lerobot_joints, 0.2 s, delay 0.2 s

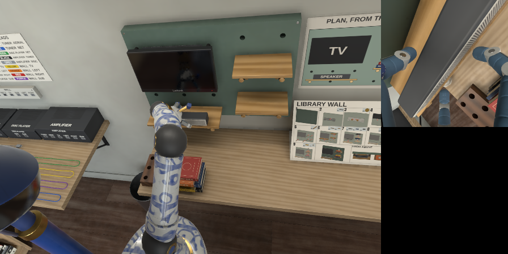R joints 24 31 48 101 118 -35 58, 647 87 260, 57 -2 -82, -82 0 -57, 89, tips 0 -52 147, 46 26 147, -46 26 147. Torso joints 486. Base. Camera -201 -319 1186, 63 27 -73, 20 -96 -18
{"j1.pos": 24.4, "j2.pos": 31.0, "j3.pos": 47.9, "j4.pos": 101.4, "j5.pos": 118.3, "j6.pos": -35.3, "j7.pos": 58.4, "grip.pos": 63, "thumb_x.pos": 0.0, "thumb_y.pos": -52.2, "thumb_z.pos": 146.7, "index_x.pos": 45.6, "index_y.pos": 26.2, "index_z.pos": 146.7, "middle_x.pos": -45.6, "middle_y.pos": 26.1, "middle_z.pos": 146.6, "t1.pos": 486.2, "forward.pos": 0.0, "left.pos": 0.0, "turn_left.pos": 0.0}

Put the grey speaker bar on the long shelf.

{"j1.pos": 17.8, "j2.pos": 23.1, "j3.pos": 36.5, "j4.pos": 112.8, "j5.pos": 92.8, "j6.pos": -22.0, "j7.pos": 88.7, "grip.pos": 62, "thumb_x.pos": 0.0, "thumb_y.pos": -52.2, "thumb_z.pos": 146.7, "index_x.pos": 46.2, "index_y.pos": 26.8, "index_z.pos": 146.8, "middle_x.pos": -45.4, "middle_y.pos": 25.9, "middle_z.pos": 146.6, "t1.pos": 486.2, "forward.pos": 0.0, "left.pos": -0.3, "turn_left.pos": 0.0}
